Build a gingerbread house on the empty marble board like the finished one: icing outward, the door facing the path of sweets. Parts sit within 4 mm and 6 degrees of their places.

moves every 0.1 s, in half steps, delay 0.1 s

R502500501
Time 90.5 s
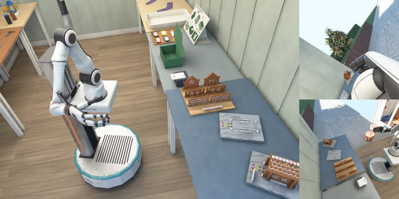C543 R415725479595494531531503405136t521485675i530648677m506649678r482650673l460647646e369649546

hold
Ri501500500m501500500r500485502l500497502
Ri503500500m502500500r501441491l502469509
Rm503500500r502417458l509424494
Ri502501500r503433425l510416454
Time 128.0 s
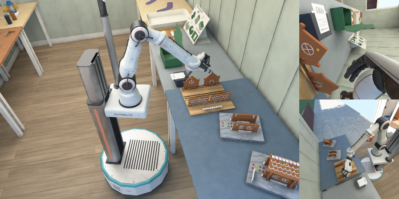C543 R590761601574565516482496598038t521537676i534596678m509596678r486557594l470555585e473651551

R513536503500498500500
R519548502t500504500i500495500m500494500
R519548502t500504500i500495500m500494500
R517542501i500495500m500494500
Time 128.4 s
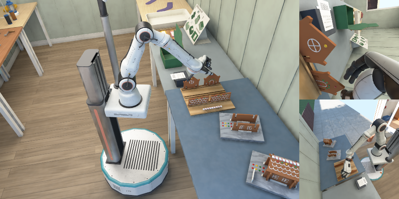C543 R594769602574565517481496598027t522541676i534590678m509589678r486557594l470555585e480653552

R512536501t500504500i500495500m500494500
R507524500t500504500i500495500m500494500
R506514499t500504500i500495500m500494500
R501506498t500504500i500495500m500494499
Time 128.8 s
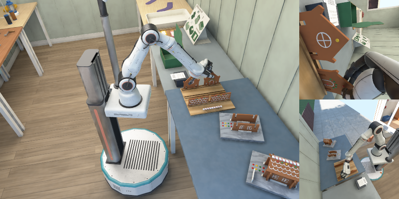C543 R597776603574565517481496598015t522546676i534584678m509581678r486557594l470555585e488657552

Rt499504500i500495500m500494499
Rt499504500i500494500m500495500
Rt499500500i500494500m499500500
Rt500502499i500499499m500499499
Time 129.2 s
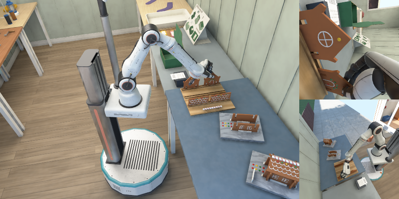C543 R597777603574565517481496598006t521549677i534577679m509575678r486557594l470555585e489658552

R498498499t501506498i499499498m500497498r500501498l500500499
R498496499t501511497i499498498m500496498r500500496l501500496
R498486499t501511497i499496499m499495498r500500496
R498472499r500500496l501501496
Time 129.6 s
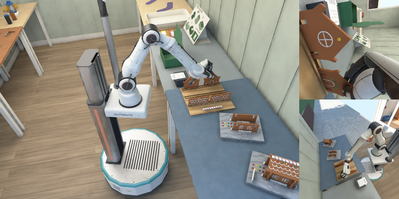C543 R597777603574565517481496598004t522551676i534577677m509576678r486557591l470555582e488658552

R497452498t501509498r500500496l501501496
R498442496501502498500r500501496
R498446486506510495500r500501496l500501497
R501458473512518491500r500501496l500501497
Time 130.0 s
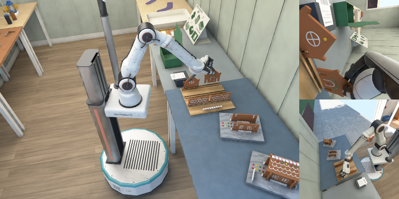C543 R597767602575564516482496598004t522551676i534577678m509575678r486557586l470556577e483655552

R503464460513524487500
R505466451512530484500t500509497r500501497l500501497
R506468446512532484500
R507470442509532485500r499502498l500501498
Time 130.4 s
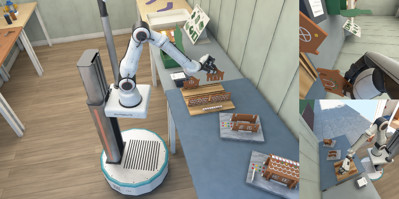C543 R599759593583556506501487599004t521551676i534577678m509575678r486558582l469558574e476651550

R508472441507532485500
R509474439504534485500
R510474437501536486500r500502498l500501500
R510476437500536487500
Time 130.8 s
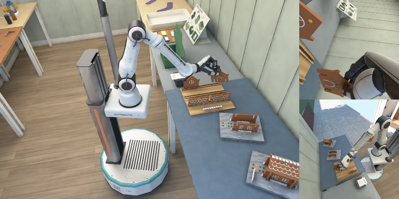C543 R602753579588547488523481595004t521551676i534577678m509575678r486560580l469559573e470649549

R510476437499536489500
R512478436496536489500
R513478434496536489500
R516480434496536492500
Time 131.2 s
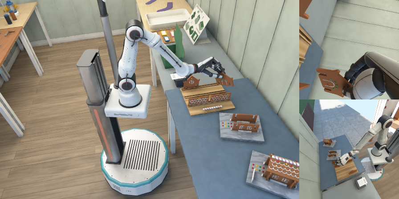C543 R604748563585540465546479586004t521551676i534577678m509575678r486561579l469560572e467649550

R516482434496538495500
R516482434495538496500
R516484434497538498500
R517484435498538499500
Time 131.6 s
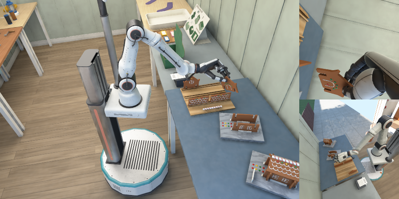C543 R607744547573536442567479571004t521551676i534577678m509576678r486561579l469560572e467649550

R517488435499538502500
R517488435498538503500
R517490435499536504500
R519494436504536505500
